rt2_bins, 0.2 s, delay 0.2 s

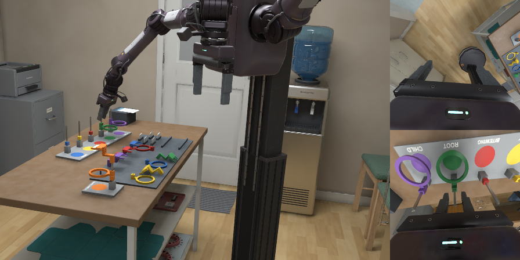R 299 -740 114, 21 -26 -94, 78 62 0, 30. L 424 373 459, 0 0 -100, 0 -100 0, 110. Base. Camera 1000 1205 661, -52 -81 -28, -85 53 5

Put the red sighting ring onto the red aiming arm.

0 110 165 130 147 142 127 185 128 128 128 128 128 128 0 128 128 128
